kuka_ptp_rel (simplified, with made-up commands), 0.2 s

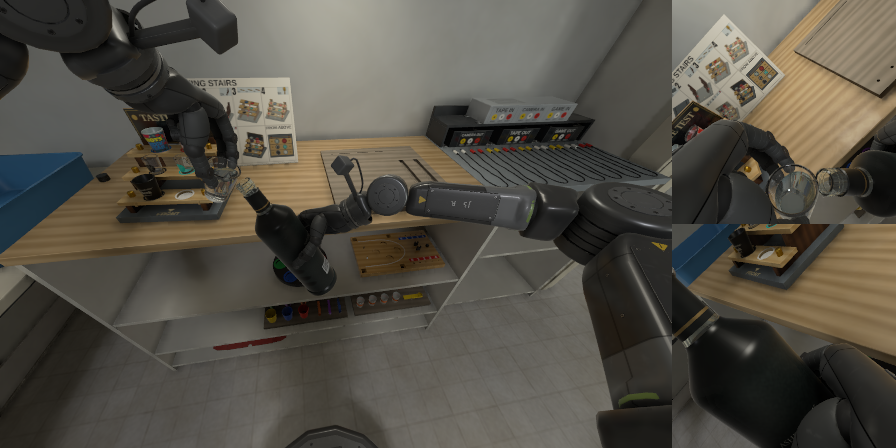R joints 103 41 -98 105 -61 35 -130, 451 28 75, -51 68 -53, 86 44 -27, 58, tips 13 11 124, 20 84 125, 4 85 126, -13 89 122, -28 99 105. L joints 115 35 -65 105 80 -102 57, 478 113 250, 1 1 -100, -98 18 -1, 39, tips 16 -19 124, 24 -74 125, 7 -72 125, -11 -43 56, -22 -42 51. Torso joints 207. Base. Head -9 34. Camera 147 -13 419, 73 -12 -67, -15 -99 2

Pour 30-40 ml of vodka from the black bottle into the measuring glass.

R: GRIP(43.2)
L: PTP_REL {A1 0.26, A2 -0.30, A3 -0.26, A4 -0.08, A5 -0.16, A6 -0.44, A7 -0.18}
L: GRIP(24.6)
L: SET_thumb({thumb_x -1.0, thumb_y 0.0, thumb_z 0.1})
